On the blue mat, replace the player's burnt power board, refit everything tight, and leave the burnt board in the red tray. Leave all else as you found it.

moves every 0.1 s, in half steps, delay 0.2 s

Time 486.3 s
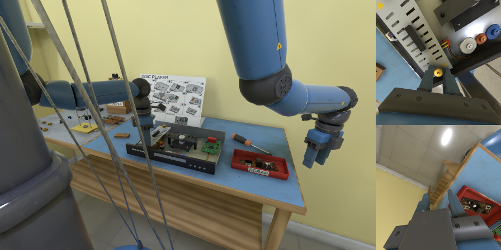C525 R610593371500600500405500468046e539516339 L457596408500600500548500412026e398524355

L498500500500534500500
L498500500500564500500
L500500500500592500500
L500500500500606500500
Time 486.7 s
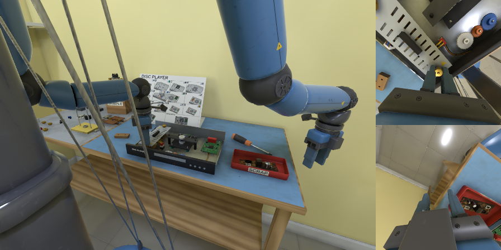C525 R610593371500600500405500468046e539516339 L457596408500600500527500404018e398524355

L500500500500610500500
L498500500500608500500
L498500500500608500500
L498500500500610500500
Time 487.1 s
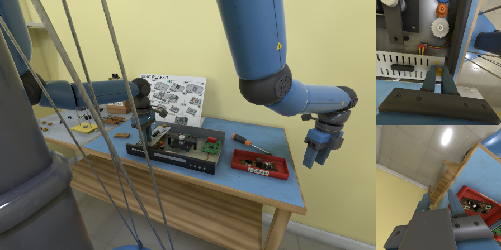C525 R610593371500600500405500468046e539516339 L457596408500600500442500419018e398524355

L498500500500608500500
L498500500500608500500
L498500498500610500500
L498500498500610500500
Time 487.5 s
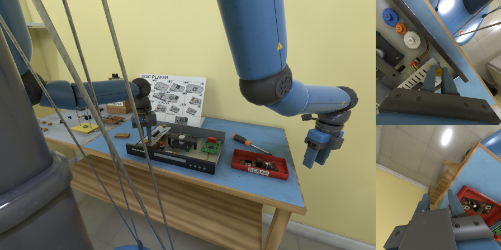C525 R610593371500600500405500468046e539516339 L457596408500600500401500487018e398524355

L498500498500608500500
L498500500500608500500
L498500500500608500500
L498500500500608500500
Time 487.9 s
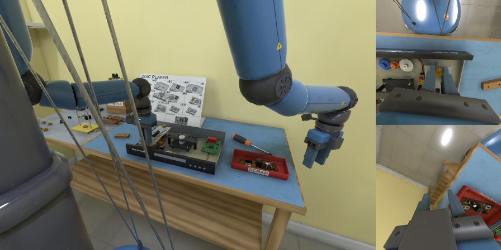C525 R610593371500600500405500468046e539516339 L457596408500600500417500556018e398524355

L498500500500610500500
L498500500500610500500
L498500500500608500500
L498500500500608500500
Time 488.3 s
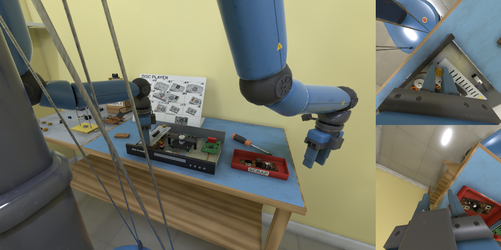C525 R610593371500600500405500468046e539516339 L457596408500600500485500599018e398524355

L498500500500608500500
L498500500500610500500
L498500500500610500500
L498500500500608500500
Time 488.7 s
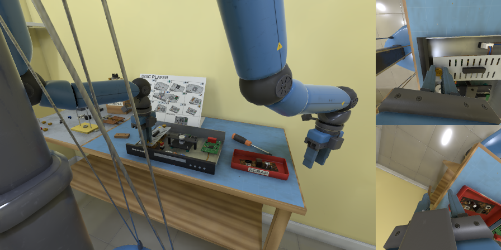C525 R610593371500600500405500468046e539516339 L457596408500600500570500571018e398524355

L498500500500600500500
L498500500500564500500
hold
hold
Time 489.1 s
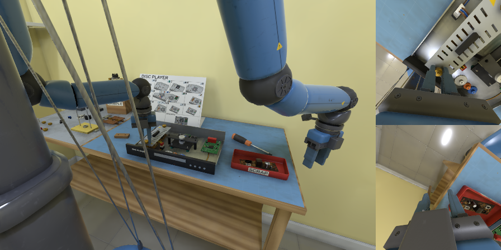C525 R610593371500600500405500468046e539516339 L457596408500600500599500512018e398524355

hold
L498500500500492500510
L498500500500478500507
L498500500500442500500
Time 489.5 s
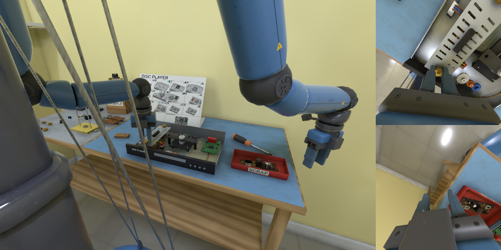C525 R610593371500600500405500468046e539516339 L457596408500600500599500512018e398524355

L498500500500404500500
L500498500500388500500
L500498500500386500500
L502500500500388500500
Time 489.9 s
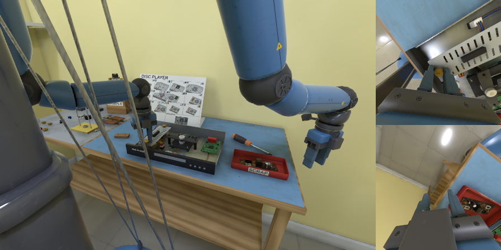C525 R610593371500600500405500468046e539516339 L456596408500600500574500568025e398524355

L502500500500386500500
L500500500500386500500
L500498500500386500500
L500498500500386500500
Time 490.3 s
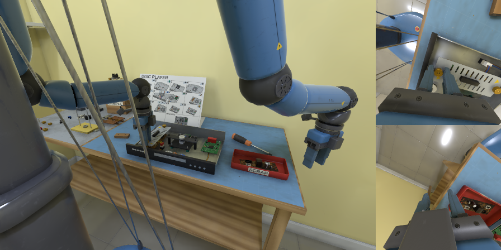C525 R610593371500600500405500468046e539516339 L457596408500600500508500600025e398524355

L500500500500386500500
L498500500500386500500
L500500500500386500500
L500500500500386500500
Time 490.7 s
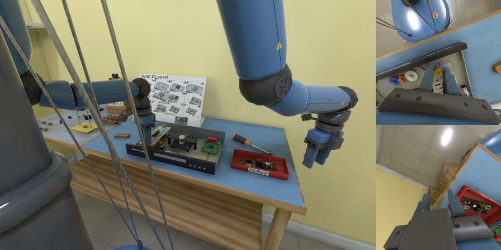C525 R610593371500600500405500468046e539516339 L457596408500600500422500563025e398524355

L500500500500388500500
L500500500500388500500
L500500500500386500500
L500498500500386500500
